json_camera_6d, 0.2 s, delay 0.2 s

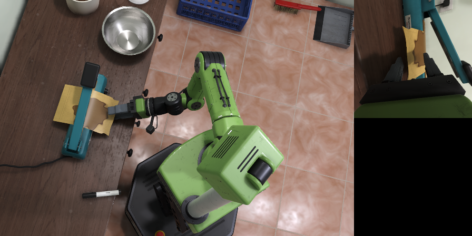R -228 -18 1772, -98 15 14, -17 -25 -95, 54. Camera 1757, 14 -28 -95
{"arm": {"position": [-0.228, -0.018, 1.772], "rotation": [0.105, 0.958, -0.268, -0.174, -0.248, -0.953], "gripper": 0.054}}

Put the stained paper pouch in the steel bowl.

{"arm": {"position": [-0.245, -0.015, 1.774], "rotation": [0.104, 0.958, -0.267, -0.175, -0.247, -0.953], "gripper": 0.054}}
